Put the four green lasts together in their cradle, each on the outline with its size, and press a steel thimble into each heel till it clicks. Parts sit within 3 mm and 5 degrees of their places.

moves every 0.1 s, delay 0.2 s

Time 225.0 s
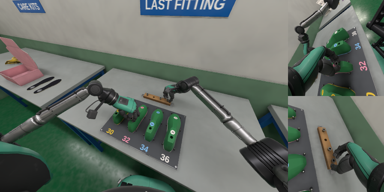C544 R540620363500600499464501593025t515526624i524566626m506565626r490540566l478539560e587581267 L484605317507600503400507507007t515466624i524443625m507445625r490458556l478459551e391573271

Rt500504500i500494500m500494500 L501491500t500514500i500485500m500484500r500501504l500501503
Rt500504500i500494500m500494500 L506490500499500501500t500511501r500503505l501502506
Rt500504500i500494500m500494500 L512493500498500503500t500505501r500501505
Rt499500500i500494500m500499500 L517496500498500504500r500500504l500500503
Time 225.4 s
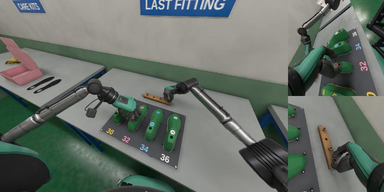C544 R540621363500600499464501593013t515531624i524559626m506558626r490540566l478539560e587581266 L485603317507600503400507507030t515477624i524432625m507431625r490459559l478459554e392573272

Rt500504499i500498499m500498499 L518499500498500504500r500499503l500500502
R500501499t501510497i499497498m499497498r500500498l501500498 L513503500498500503500r500500502l500500502
Rt502514496i499496497m499495497r500500497 L507506500499500502500r500500502
Ri498494497r500500497l501500497 L503506500
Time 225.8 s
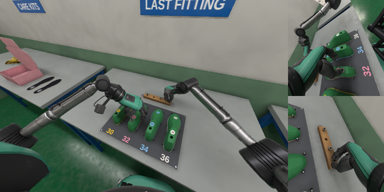C544 R540621363500600499464501593010t515531625i524556626m507555626r490540566l478539560e587581266 L491601317502600500400502507037t515479625i524427625m507427625r490459564l478460558e398576278

Rt500508498i499494498m500496498r500500497 L501506500
Rr500500497l501500497 L500506500
Rt500505498m500497499r500500497 L500507499
Rt500506498r500500497l500500498 L500509499
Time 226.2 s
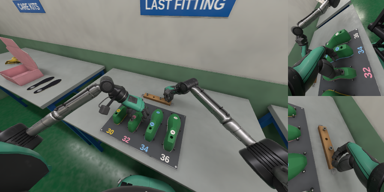C544 R540621363500600499464501593003t516536623i524555625m506553624r490540562l479539557e587581266 L492604317501600499400501507037t515479625i524427625m507427625r490460566l479461559e400577279

Rr500500497l500500498 L500511500
Rl500500498 Lt501500500
L499510500
Rt500507498r500501498l500501498 Li499499500
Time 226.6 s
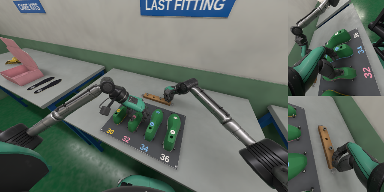C544 R540621363500600499464501593003t516536623i524555625m506553624r490540559l479539554e587581267 L492605317500600500400500507038t515480624i524427625m507427625r490460566l479461559e400578279

hold
hold
Rr499502499l500501499
Rt501508498
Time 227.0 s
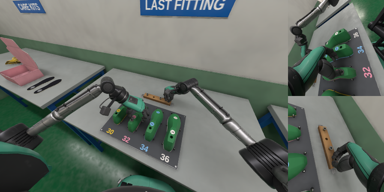C544 R540621363500600499464501593003t515536623i524555625m506553624r491540557l479540552e587581267 L492605317499600500400499507038t515480624i523427625m507427625r490460566l479461559e400578279

R500501502
hold
Ri498494498m500496499r500501500l500501500
hold
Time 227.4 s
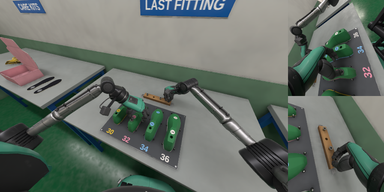C544 R540621363500600499464501593003t515536623i524555625m506553624r490542556l478541551e587581267 L492605317499600500400499507038t514480624i523427625m507427625r490460566l479461559e400578280

Lt502500501
L499504501
L499493501
L499487501
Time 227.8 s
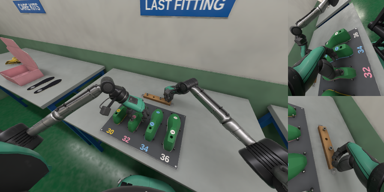C544 R540621364500600499464501593003t515536624i523555625m506552625r490543556l478542551e586581267 L492605317499600500400499507038t514480624i523427625m507427625r490460566l479461559e400578280

L500485500
L501490506500499499500t499500500
L504492516500497499500
L507495532499494500500
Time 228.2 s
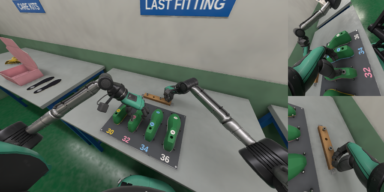C544 R540621363500600499464501593003t516535624i523554625m506552625r490543556l478542551e587581266 L492600317500600499400500507038t516480625i523427625m507427625r490460566l479461559e400577280

L511498548499491500500
R500497500t500509497m500497499 L514500559500489500500
R500492500 L515502563500489499500
R500482497501498500500 L515508565501488500500
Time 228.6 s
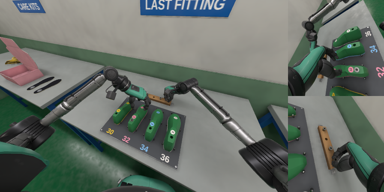C544 R540621363500600499464501593003t516535624i523554625m506552625r490543556l478542551e587581266 L496599332501600498400501497038t515480625i523427625m507427625r490460566l479461559e407577286

R499471491501495500500 L515517565501488500500
R497464478501489500500 L515526563501488500500
R495460461501482500500 L515533561501488499500
R493463447501474500500 L513532551502490500500
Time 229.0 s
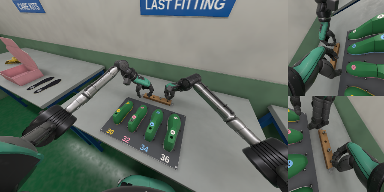C544 R540612361500600500460500592003t515536624i523555625m506553625r490543556l478542551e588580266 L502604359501600497402501481038t515480625i523427625m507427625r490460566l479461559e422576296

R491470438501469500500 L509524537502493500500
R491480434501467500500 L505513522502495500500
R490490433500467501500 L502505509
R490496433500467501500 L500501502
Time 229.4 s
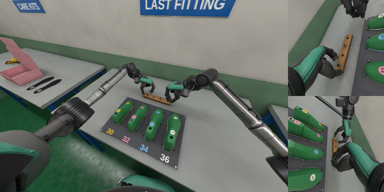C544 R537599342500600503434498575003t515536624i523555625m506553625r490543556l478542551e599578259 L507614376501600497405500470038t515480625i523427625m507427625r490460566l479461559e438573303

R490499433500467501500
R491500436500468502500
R492500441500470502500
R494502453500476501500
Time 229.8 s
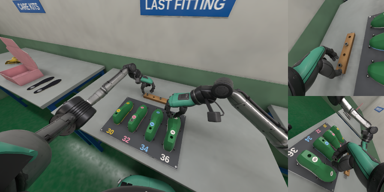C544 R532596312497600504405496532003t515536624i523555625m506553625r490543556l478542551e608578247 L507616379502600498405501468038t515480625i523427625m507427625r490460566l479461559e440572303

R496505468499484501500
R498506483498491501500
R499507494
R499506499
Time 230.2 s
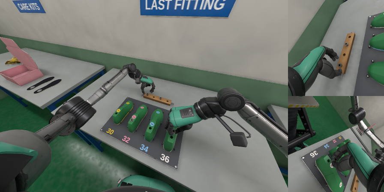C544 R530597295494600504400494503003t515536624i523555625m506553625r490543556l478542551e611577240 L507616379502600499405501468038t515480625i523427625m507427625r490460566l479461559e439572303

hold
R500501500
hold
hold
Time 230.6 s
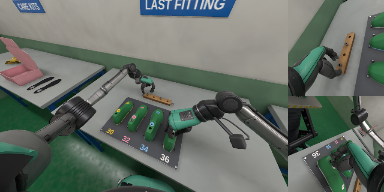C544 R530599294494600503400494501003t515536624i523555625m506553625r490543556l478542551e611578239 L507616379502600499405501468038t515480625i523427625m507427625r490460566l479461559e439573303

hold
hold
R500499499
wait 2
Rm500496497
R500500500
hold
R500502500
R499503501
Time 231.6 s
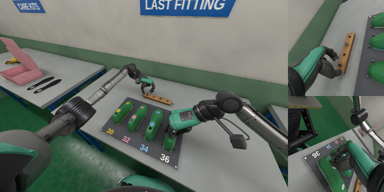C544 R530599294494600503400494501003t515536624i523555625m506552625r490543556l478542551e611578238 L507616379502600499405501468038t515480625i523427625m507427625r490460566l479461559e439573303

R499505501
R499505500
R500506500
R501506500
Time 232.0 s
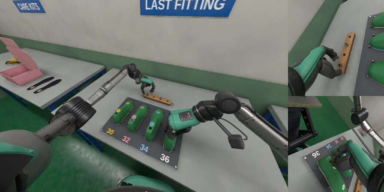C544 R529601294494600503400494501003t515536624i523555625m506552624r490543556l478542551e611578238 L507616379502600499405501468038t515480625i523427625m507427625r490460566l479461559e439573303

R501505500
R500504500
hold
hold
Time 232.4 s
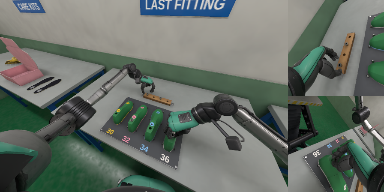C544 R530603294494600502400493501003t515536624i523555625m506553624r490543556l478542551e611579237 L507616379502600499405501468038t515480625i523427625m507427625r490460566l479461559e439573303

Rt500506498i499496498m500498499 L500502500t500496500i500502501m500502501
Rt500502500i500499500m500499500 L500505500t500494500i500504501m500504501
Rt500499500i500501500m500501500 L500508500t500494499m500504500
Rt500498500i500501500 L500509500501500501500t500494500i500506500m500506500
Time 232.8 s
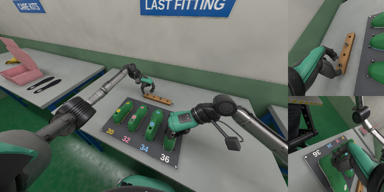C544 R530603294494600503400494501003t515536624i523555625m507553624r490543556l478542551e611579237 L507616379502600499405501468037t515479625i523427625m507428625r490460566l479461559e439573303

Rt500497500i500501500m500502500 L500508499t500495500i500507500m500506500
Rt500497500i500502499m500502499 L500506499i500507499
R500496499t500493501i500507500m500508500r500499501l500499501 Lt500496500i500507500m500506500
R499492500t500485501i500513500m500514500r500499504l500500503 L500501500t500495500i500506500m500506500
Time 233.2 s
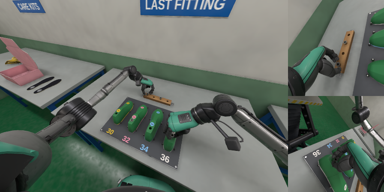C544 R530603294494600503400494501006t515535623i524557625m507555625r490543556l478542551e611579237 L507619379501600499405501468023t515471625i523434626m507434626r490460566l479461559e440574303

R495491500500500499500t500484501i500515501m500517501l500499504 Li500505500m500506500
R490492501499500497500t500491500i500510500m500511500r500499507l501498506 Lt500494500i500507500m500506500
R485496501498500496500t500498500m500505500 Lt500498499i500502499m500506499
R483499501498500496500i500501500r500499505l500499502 Lt500494498i500503499m499502499
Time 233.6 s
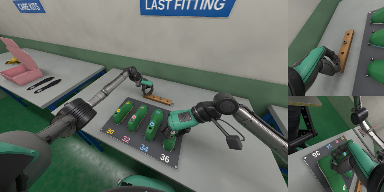C544 R529601294494600503400494501031t515522624i524569625m507568625r490542559l478542554e611579239 L507620379501600500405500468012t515468625i523441626m507441626r490460566l479461559e440574303

R487503501499500497500r500500502l500500502 Lt500489497i499504498m499503498r500500498l500500499
R493506500499500498500r500500502 Lt501485496i499506498m499503498r500500497l501500497
R497507500r500500501 Lt501487496m500504498
R499506500l501499501 Li499507498m500505498r500500497
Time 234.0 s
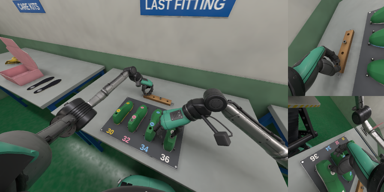C544 R523601294500600500400500501038t515520624i524574625m507573625r490540565l478540558e606580246 L507620379501600499405500468008t515467625i524443626m506444625r490460565l479461559e440574303

R500506500 Lr500500497l500500498
R501508500 Ll500500498
R500510500t499500500 Lr500500497l500500498
R500511500 Ll500499498
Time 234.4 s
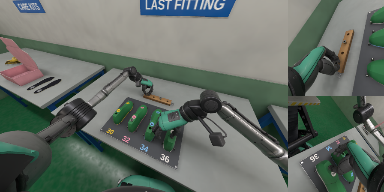C544 R522603295500600500400500501038t515520624i524573626m507573625r490540566l479539560e605581246 L507620379501600500405501468003t515463624i524445625m506445625r490460562l479460556e440574303

Lr500499497l500499498
R501511501t500501501
Ll500499498
Lr499499498
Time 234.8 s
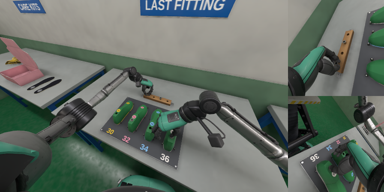C544 R522603295502600500400502501039t514520624i524573626m507573625r490540566l479539560e605581247 L507620379501600500405501468003t515463624i524445625m506445625r490460559l479460553e440574303

hold
hold
Rt500501502 L500501502r500498499
L501501503
hold
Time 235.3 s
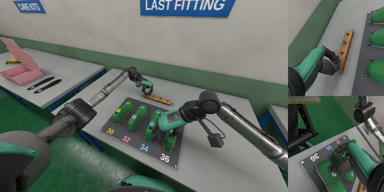C544 R522603295502600500400502501038t515520624i524573626m507573625r490540566l479539560e605581247 L507620379501600500405501468003t515463624i524445625m506445625r490458556l478459551e440574303

Rt501500501
hold
Rt501500500
R502505501 L500498502
R502494501 L500493502
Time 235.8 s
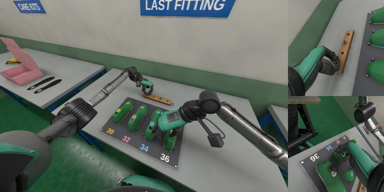C544 R522603295502600501400502501038t515520625i524573626m507573625r490540566l479539560e605581247 L507620379501600500405501468003t515463624i524445625m506445625r490457556l478459551e441574303

R501486502t501500500 L498483499500501500500
R500484501 L495472494500502500500t503491498
R500489505500502501500t500500499 L486465484501504500500
R501492514500507501500 L475463472501506500500
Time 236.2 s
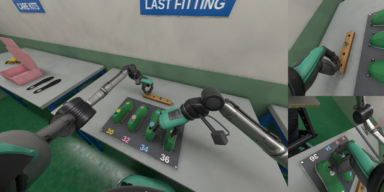C544 R523600294501600500400501501038t515521625i524573626m507573625r490540566l479539560e605580247 L507617379501600500405501468003t515463624i524445625m506445625r490457556l478459551e439573303

R503495530500514501500 L465468462501508499500i498507497
R504498546499521500500 L459476455500510499500e448503478
R504500557499526500500 L456486452500511499500e447502472
R504501563500529500500 L456494451500512499500e449501467
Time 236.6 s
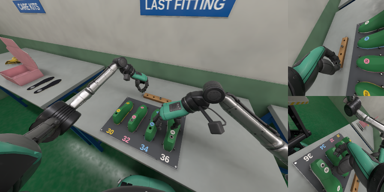C544 R524597303500600499401500515038t515521624i524573626m507573625r490540566l479539560e605580250 L496601367502600502403502477003t516463624i524445625m506446625r490457556l478459551e426574300

R505503565500530500500 L456499450499512498500e451498463
R505505565500530500500 L456501450499512498500
R505513565501530500500 L457501453499511499500
R505523564501531500500 L461501457500510499500
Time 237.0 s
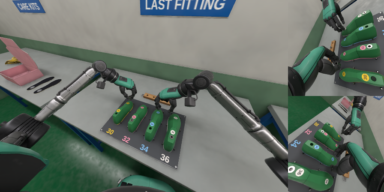C544 R525598326499600497412501548038t515521624i524573626m507573625r490540566l479539560e598579258 L480599349504600503400504491003t516463624i524445625m506446625r490457556l478459551e404574286

R505532563501530500500 L469502466499508499500
R504535561501529500500 L480504478499506499500
R503532551501524499500 L490506489t501490497
R503524536502517499500 L496508496t501492497i499505498m500502499
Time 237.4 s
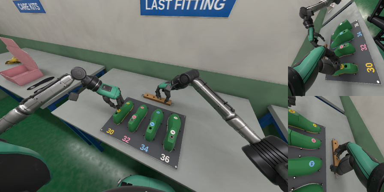C544 R528608355498600497444502583038t515521624i524573626m507573625r490540566l479539560e588579268 L463599331507600503400506506003t516463624i524445625m506446625r490457556l478459551e387567270

R502514521502510499500 L499507499t501494498m500501499
R501506508
hold
R500500500501501500500 Lr500500501
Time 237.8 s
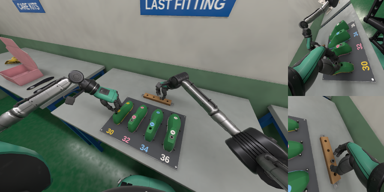C544 R529617368498600497463502593038t515521624i524573626m507573625r490540566l479539560e578578273 L462602329507600502401507507003t515464624i524445625m506445625r490457556l478459551e385565267

R500500500
hold
hold
hold
L500499499
